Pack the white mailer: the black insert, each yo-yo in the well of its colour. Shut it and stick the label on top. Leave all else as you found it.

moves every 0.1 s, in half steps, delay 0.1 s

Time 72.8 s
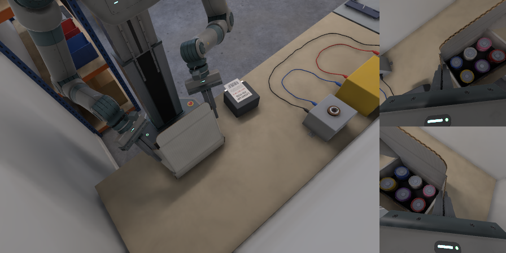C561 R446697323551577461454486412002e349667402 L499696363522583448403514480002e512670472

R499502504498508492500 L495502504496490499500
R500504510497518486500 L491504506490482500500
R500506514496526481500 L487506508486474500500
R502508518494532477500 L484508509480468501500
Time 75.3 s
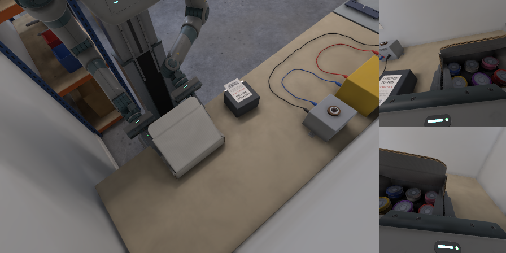C561 R445707331558532425421498439002e357658446 L492706368554544428419501441015e486671495

R500498500 L499500502
L497498505
L492494512
L481484524
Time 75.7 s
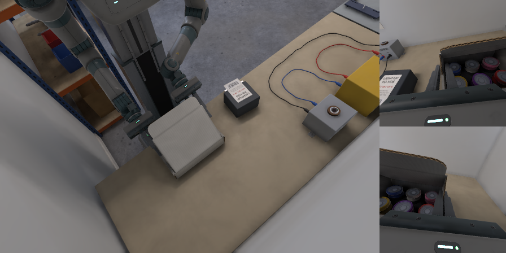C561 R445707331558532425421498439002e357657446 L491706368554544428420501440016e485671495

L469474542
L454462561501502498500e480484551
L442452574503504499500e476480564
L438444574507508497540e477478562
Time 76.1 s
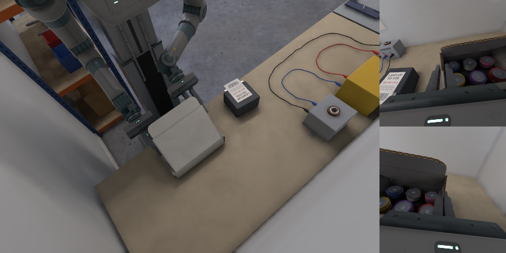C561 R445707331558532425421498439002e357657446 L487702373554544428420501441016e483670500

L440440563513514495540e481482553
L444440547521520490540e488486535
L447440532526526486540e493494517
L452440518530530484540
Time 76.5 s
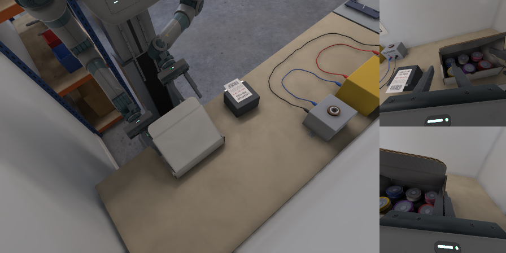C561 R445707331558532425421498439002e357658446 L477693384550547428416507446058e480667509

L458440505530532484538
L465438481529532486500
L476436450528528487500
L485432419525526488500e472534374
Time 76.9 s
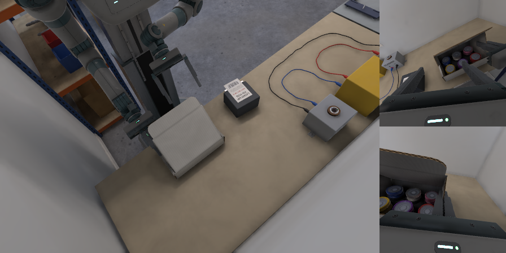C561 R445707331558532425421498439002e357658446 L470684385542555428409522463125e478667507

L492430398522522489500e471534343
L495432386521522490500
L497438384521522490500
L497452394523524491500
